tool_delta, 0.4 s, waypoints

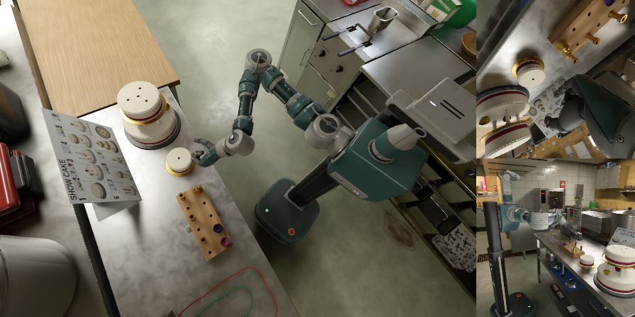R -103 767 375, -77 31 55, -19 72 -67, 29, tips 15 16 124, 15 76 125, 6 43 74, -10 40 66, -21 39 59. Base. Camera 1822, 7 91 40, 100 -8 0

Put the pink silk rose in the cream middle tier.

R474569409497528543499t500501500i500501500m500500500r500500500l500500500
